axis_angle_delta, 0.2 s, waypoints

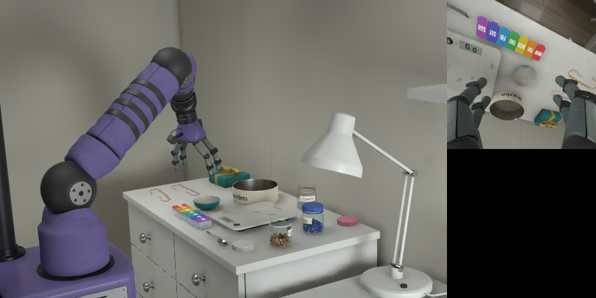R 547 395 967, 21 9 -97, -41 91 0, 115, tips 19 -66 147, 18 65 147, -18 65 147, -18 -65 147. Camera -266 -1308 1426, 46 86 -21, 88 -48 -4

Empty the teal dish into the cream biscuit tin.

done
